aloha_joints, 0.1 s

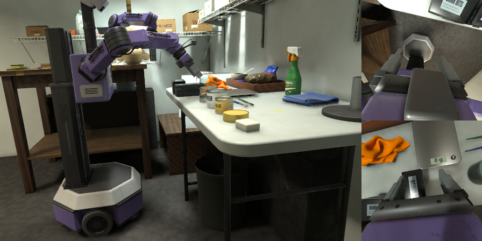R joints 133 56 60 113 61 76 36, 579 -234 850, 62 0 -79, 0 -100 0, 84. L joints 159 10 56 95 7 -98 87, 380 0 936, 0 0 -100, 0 -100 0, 94. Torso joints 485. Camera 258 -1555 952, 16 96 -24, 98 -18 -4
[2.783, 0.182, 0.977, 1.664, 0.125, -1.716, 1.515, 1.00, 2.316, 0.983, 1.050, 1.964, 1.056, 1.334, 0.624, 0.89, 0.485]

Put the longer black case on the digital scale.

[2.783, 0.182, 0.977, 1.664, 0.124, -1.715, 1.515, 1.00, 2.397, 1.043, 1.045, 2.205, 0.998, 1.433, 0.756, 0.89, 0.485]
